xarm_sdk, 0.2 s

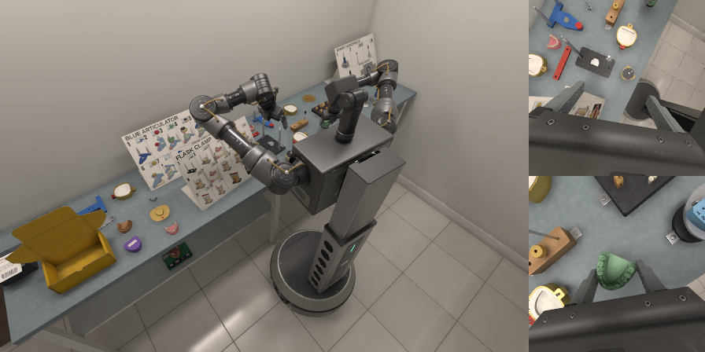R 479 -371 63, 35 -12 -93, -32 -95 0, 66. L 419 53 285, 14 -38 -91, -94 -34 0, 110. Base. Camera -437 653 1102, 55 -35 -76, -53 -85 0
right.set_servo_cartesian([478.7, -370.9, 62.5, 179.9, -21.9, -18.9])
right.set_gripper_position(508)
left.set_servo_cartesian([419.0, 52.9, 285.5, -179.9, -24.0, -69.9])
left.set_gripper_position(850)
base.move(0.0, 0.0, 0.0)

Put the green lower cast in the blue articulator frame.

right.set_servo_cartesian([502.2, -338.7, 101.3, 179.9, -21.9, -9.4])
right.set_gripper_position(435)
left.set_servo_cartesian([419.2, 53.6, 285.3, -180.0, -24.0, -69.9])
